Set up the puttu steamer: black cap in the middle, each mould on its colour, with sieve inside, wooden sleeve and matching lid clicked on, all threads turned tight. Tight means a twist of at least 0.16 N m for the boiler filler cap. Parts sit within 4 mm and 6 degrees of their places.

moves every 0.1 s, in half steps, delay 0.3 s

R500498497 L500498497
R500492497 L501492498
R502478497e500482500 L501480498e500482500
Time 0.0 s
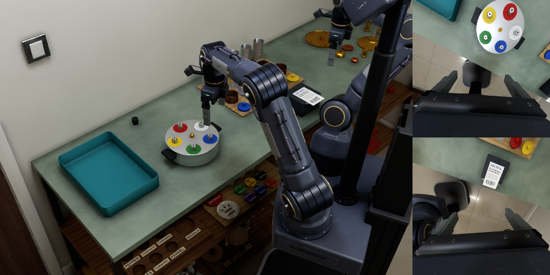C542 R613723613500600500542500591110e649662543 L500736544500600500542500591110e531659475

R502464497e501464498 L502464497e500464500
R500456497e500456500 L501456496e500454500
R500458497e500458500 L501458496e500458500
R500466497e500462500 L500466497e499464502
R502484497e500478500 Le499480502
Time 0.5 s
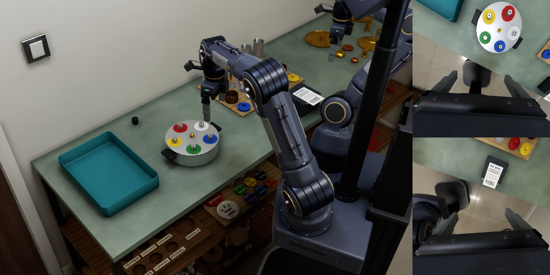C542 R613718613500600500542500591110e649658543 L500730544500600500542500591110e531655475

R502496497 L501498498
hold
hold
hold
hold
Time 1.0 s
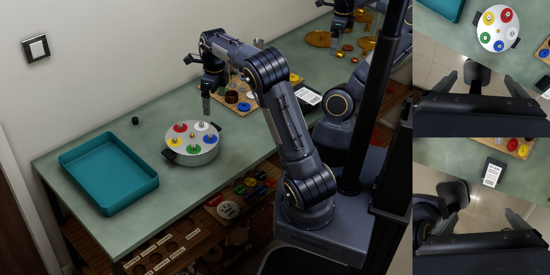C542 R613712613500600500542500591110e649650543 L500725544500600500542500591110e531648475

B499500504
B498501511
L501498496 B497503520
B496504528
B495504536
B494505543
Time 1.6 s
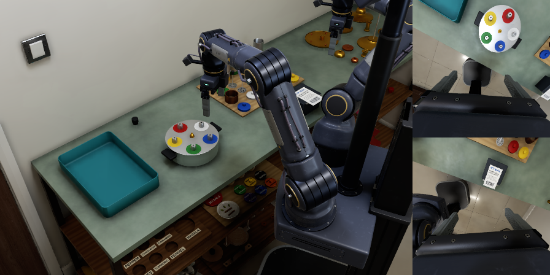C542 R611712613500600500540500592110e648650544 L499725542500600500540500592110e531648473

B493506551
B491507558
B490507564
B490508569
B489508574
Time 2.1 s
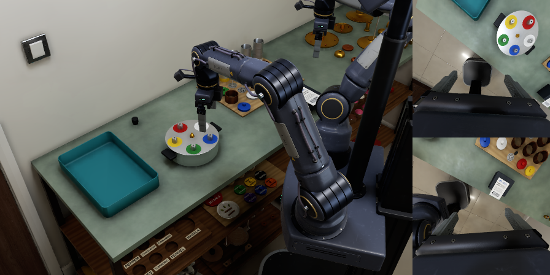C542 R593712609500600500525500597110e642650547 L494725522500600500525500597110e536648460

B488508575
B488509578
B488509581
B488509582
B488509582
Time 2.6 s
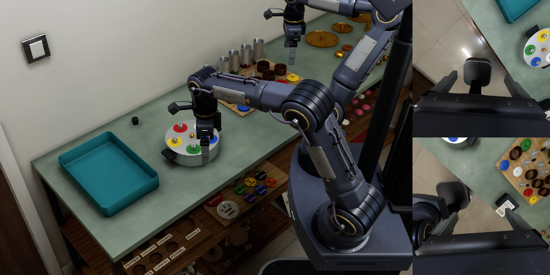C542 R565712598500600500498500600110e629650551 L494725486500600500498500600110e550648439

B488509580
B488509578
B488509576
B489508574
B490508568
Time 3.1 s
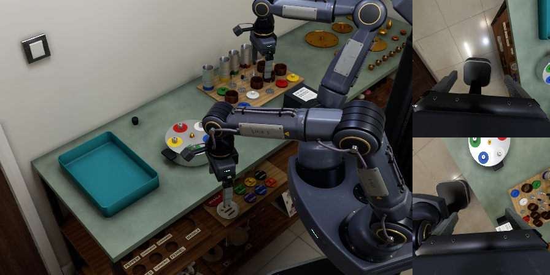C542 R538712575500600500467500595110e614650551 L504725448500600500467500594110e572648420

B491507561
B491507556
B492506551
B494505543
B495504536
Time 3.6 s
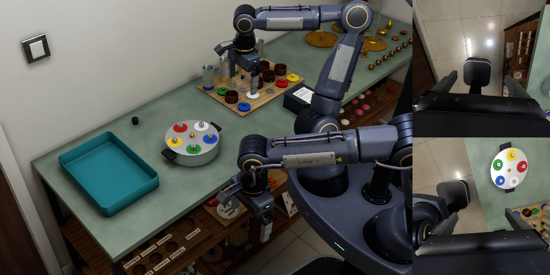C542 R522712551500600500444500583110e601650546 L522725419500600500444500583110e596648410

B496503527
B497502520
B499501511
hold
hold
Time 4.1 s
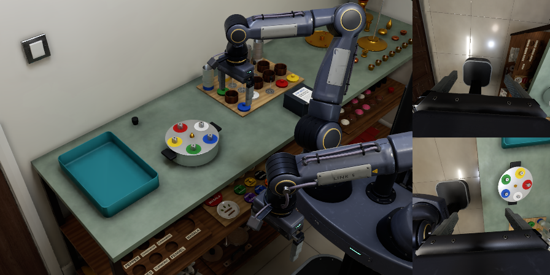C542 R516712537500600500433500574110e594650543 L535725406500600500433500574110e610648407

hold
hold
E499500
E485501
E458504
E424507
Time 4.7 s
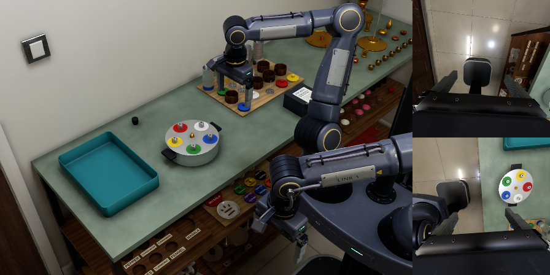C542 R516712535500600500432500573110e593650542 L536725405500600500432500573110e612648407

E394509
E373511
E366512
E374511
E396509
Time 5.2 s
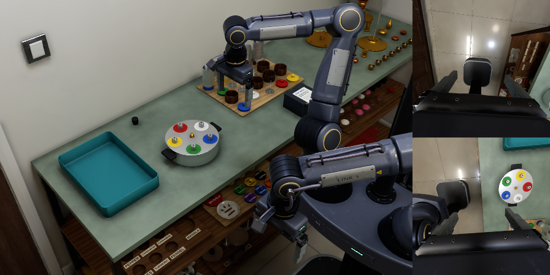C542 R516712535500600500432500573110e593650542 L536725405500600500432500573110e612648407

E430506
hold
hold
hold
hold
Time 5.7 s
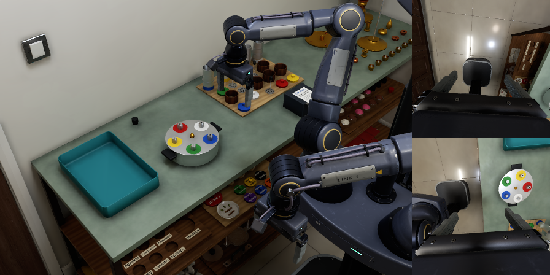C542 R516712535500600500432500573110e593650542 L536725405500600500432500573110e612648407

hold
hold
R500502503500502500496
R486516514500506500500
R469532529500512500489
R452548543500518500500
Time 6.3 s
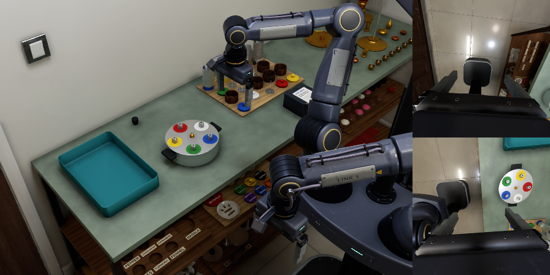C542 R515712536500600500432500574110e593650542 L536725405500600500432500573110e612648407

R443558551501520502493
R439562555501522502500
R439562557500524500494
R439562557501524502500
R437560556503524503493e345510401
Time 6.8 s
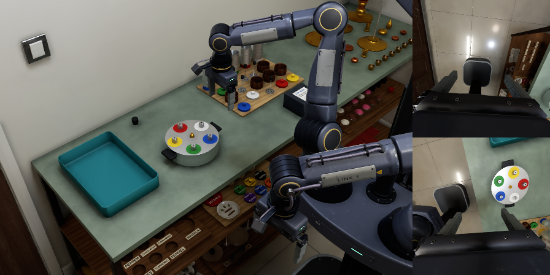C542 R504724546501600500443501582092e581646537 L536725405500600500432500573110e612648407

R437560559503524503500e343538423
R438564560501524502493
R440562559500522503500
R441562558500522503494
R440564556500522503500
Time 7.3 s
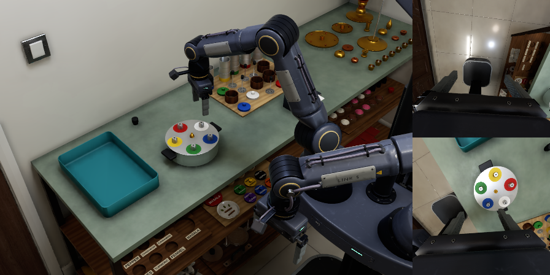C542 R486742561501600500464500593072e542647515 L536725405500600500432500573110e612648407

R439564555498524501493
R439564555500524500500
R437564556501524502493
R439562555500522503500
R442558552500522503496
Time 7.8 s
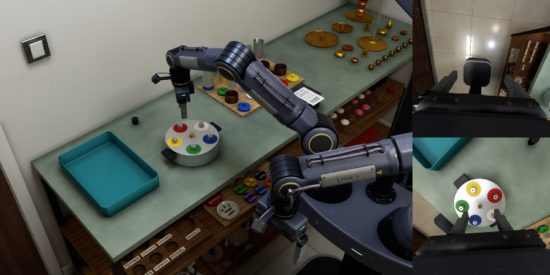C542 R469759577501600500484500599059e515668519 L536725405500600500432500573110e612648407

R448554547500520503500
R460540536500516503500
R480522520
R494506505
hold
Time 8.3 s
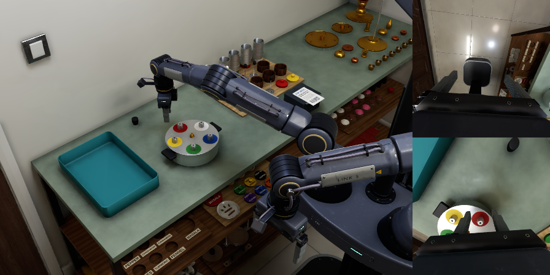C542 R453775591501600500503500600048e504695533 L536725405500600500432500573110e612648407

hold
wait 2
R506496500
hold
R504496499
hold
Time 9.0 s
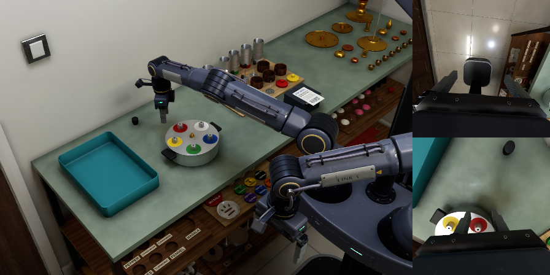C542 R451777593500600500506500600048e504701537 L536725405500600500432500573110e612648407

hold
B500499500
B503492500
B508480499
B513466498
B516455497
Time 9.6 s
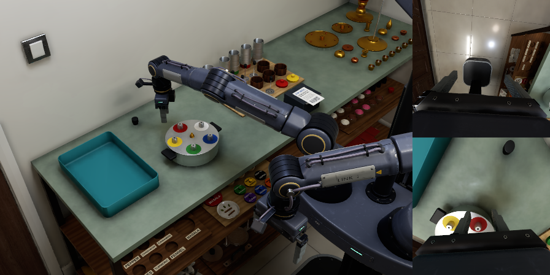C542 R451777593500600500506500600048e504701536 L536725405500600500432500573110e612648407

B518449496
B520447496
B519449497
B516457497
B512467498
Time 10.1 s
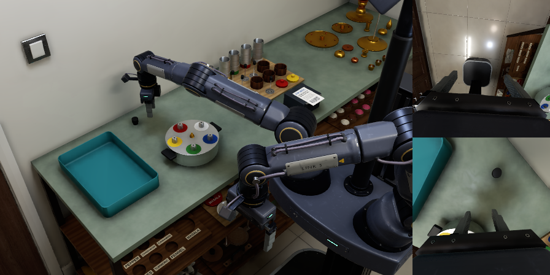C542 R434777603500600500507500600048e486701547 L517725415500600500433500574110e593648416

R509492498 B507480498
hold
hold
hold
hold
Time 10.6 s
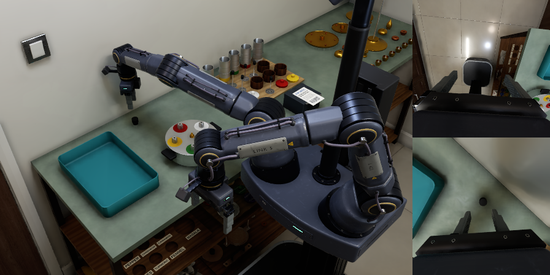C542 R415778615500600500508500600048e467700558 L496725427500600500433500575110e574648427

hold
hold
hold
hold
hold
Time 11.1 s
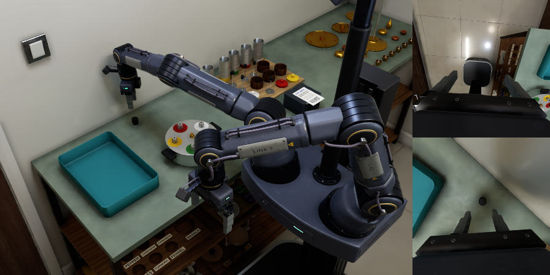C542 R416777616500600500508500600048e467701558 L496725426500600500433500575110e573648427

hold
R501520504
R501544507
R501566507
R501576504
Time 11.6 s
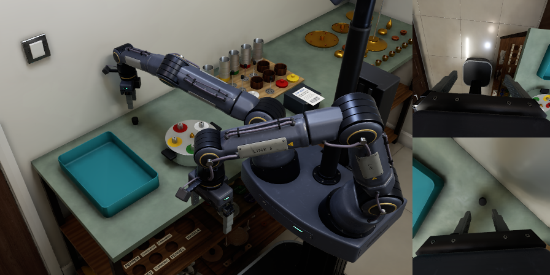C542 R416777616500600500508500600048e467701558 L497725426500600500433500575110e573648427

R503574500
R501560499
R503544500
R503532500
R501516499
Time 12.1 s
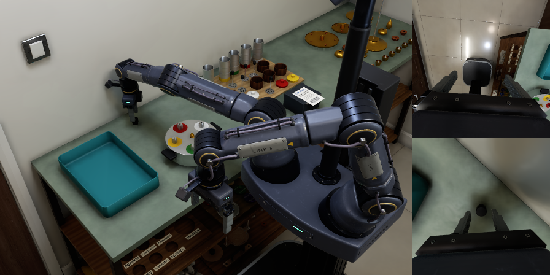C542 R415796617500600500508500600048e467712562 L496725426500600500433500575110e573648427

hold
hold
hold
R503498500500500500460
R503498500500500500460
R504498499500500500460
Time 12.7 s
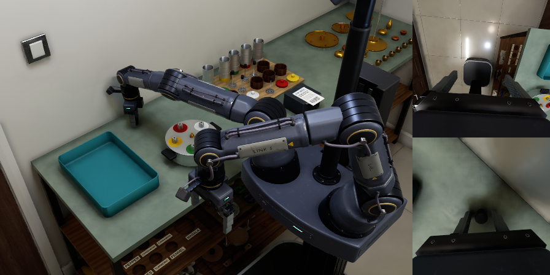C542 R415802617500600500508500600048e467718563 L497725426500600500433500575110e573648427

hold
hold
R503498500500500500463
hold
hold
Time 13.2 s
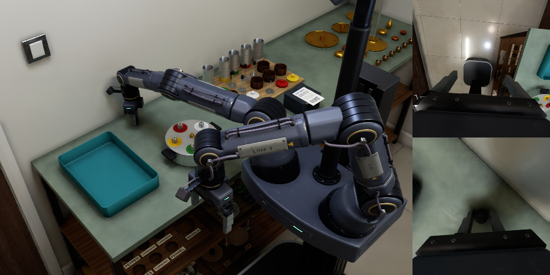C542 R416802617500600500508500600029e467718563 L497725426500600500433500575110e573648427

R503482500
R503454500
R503422497
R503402497
R510400496500498500500
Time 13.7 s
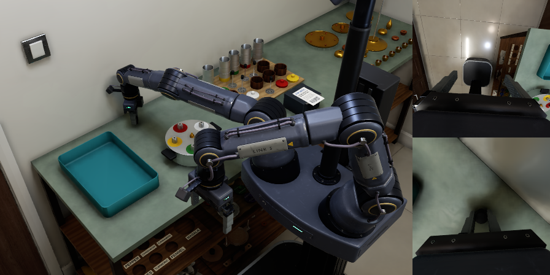C542 R415800617500600500508500600026e467717563 L496725426500600500433500575110e573648427

R520410490500492500500e504434475
R528434483500482500500
R534466478500472500500
R540486476500466500500
R543494473500464500500
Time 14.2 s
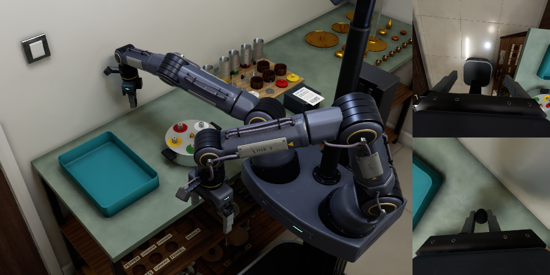C542 R418776615499600501503499600026e468700558 L497725426500600500433500575110e573648427

R547496472500464500500
R549498470499464499500
R547498469500464497500
R546498470501464499500
R547498469500464500500e519460483
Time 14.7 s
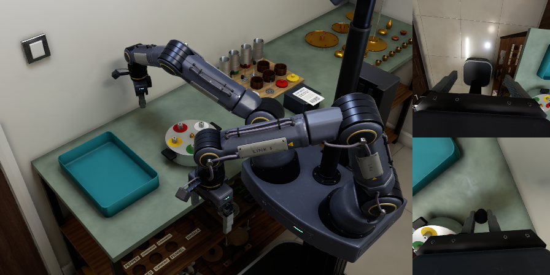C542 R429774608499600500471500596026e471684551 L497725426500600500433500575110e573648427

R547498472500464500500e521464487
R549498470500464500500e525464489
R549498470500464500500
R546498470500464500500
R546498470499464499500
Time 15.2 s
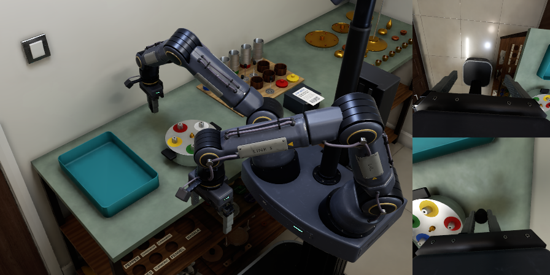C542 R441774600500600501440499580026e477672546 L497725426500600500433500575110e573648427

R547498472499464499500
R547498472500464500500
R546498470500464500500
R546498470500464500500
R546498470500464500500
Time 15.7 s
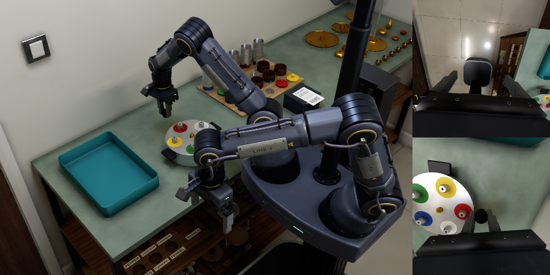C542 R453774592500600500417500555026e485663545 L497725426500600500433500575110e573648427

R547498472500464500500
R547498472500464500500
R549498470500464500500
R547498472500464500500
R547498472499464499500
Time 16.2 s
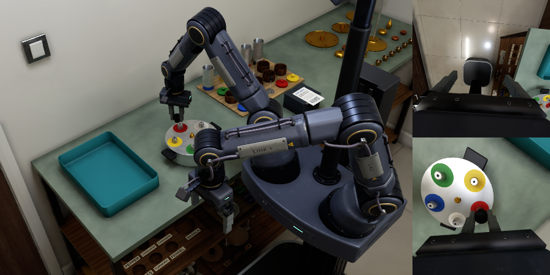C542 R465774584500600500403499523026e495655545 L497725426500600500433500575110e573648427

R543498473499468499500
R535498477500474500500
R526498485500482500500
hold
R504498499500498500500
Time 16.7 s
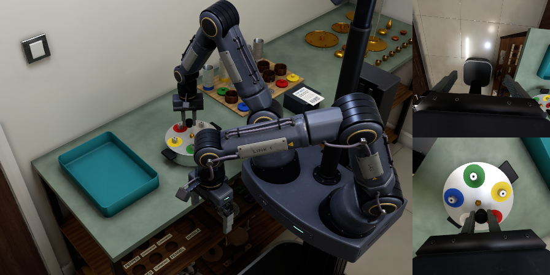C542 R477774577500600500400500491026e505650545 L497725426500600500433500575110e573648427

hold
hold
R499516499
R495532494
R496532496
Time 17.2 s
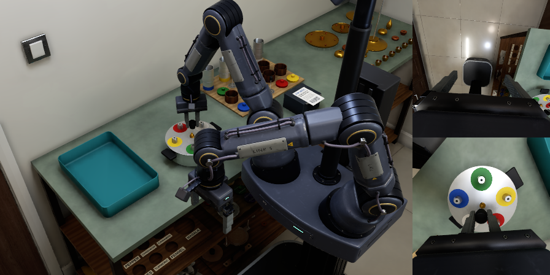C542 R479774575500600500401500485026e507649545 L496725426500600500433500575110e573648427

R501520499
R504518499
R503518500
R503512500
hold
